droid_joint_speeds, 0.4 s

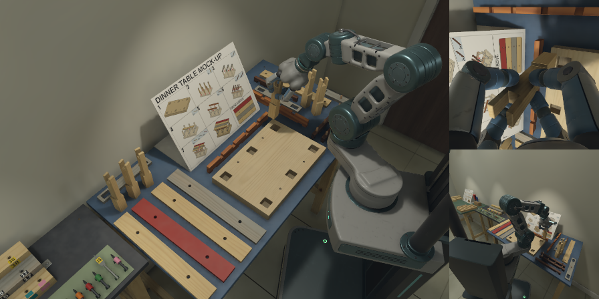R joints 54 -11 -29 145 -10 37 -145, 406 -295 1019, 43 -20 -88, -27 90 -33, 25, tips 0 -22 156, 22 0 156, 0 22 156, -22 0 156. Torso joints 583. Base. Camera 342 727 1881, 16 -63 -76, -97 -24 0

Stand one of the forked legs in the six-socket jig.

[0.39, -1.01, 0.00, 0.04, 0.36, -0.06, 0.34, 0.94, 0.000, 0.000, 0.000, 0.000, 0.000, 0.000, 0.000, 0.000, 0.000, 0.000, 0.000, 0.000, -0.002, 0.000, 0.000, 0.000]
